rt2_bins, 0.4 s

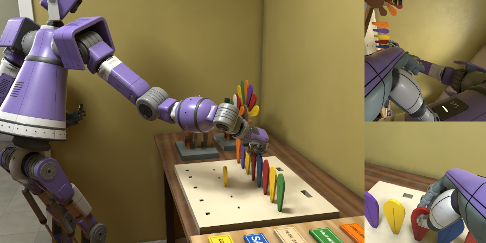R 261 -747 132, 39 22 -89, 66 -74 11, 6, tips 15 36 124, 23 57 125, 7 55 126, -10 40 66. L 104 34 236, -57 -44 70, -57 82 5, 96, tips 15 12 123, 21 -106 124, 4 -106 125, -13 -107 122. Base. Camera -870 -1258 583, 78 56 -27, 58 -82 -3

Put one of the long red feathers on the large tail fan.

0 128 128 129 128 128 128 255 128 128 128 128 125 128 128 128 128 128 128 128 128 128 128 128 128 128 0 128 128 128 128 128 128 128 128 128 128 128 128 128 128 128
